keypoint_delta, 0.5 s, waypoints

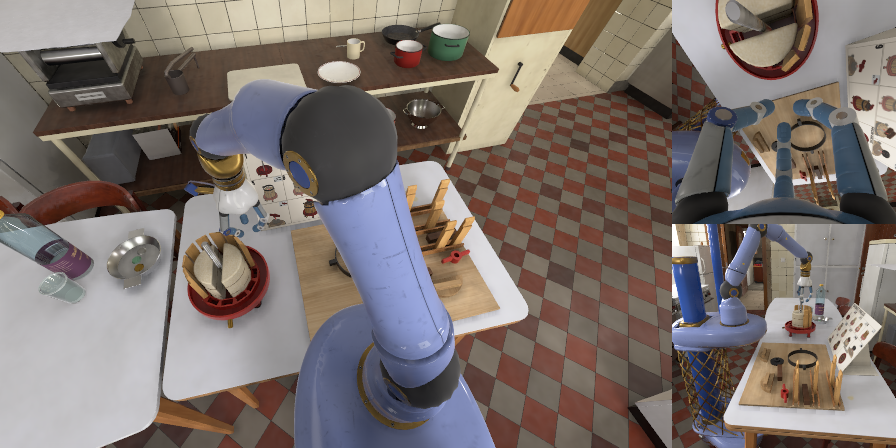R -213 554 392, -3 100 -3, 57 4 82, 26, tips 0 -21 146, 18 11 146, -18 10 147. Base. Head -13 54. Camera 832, 0 81 58, 100 0 0

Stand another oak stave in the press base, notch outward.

R675531592515500492492499513i500500500m500500500 B500500500
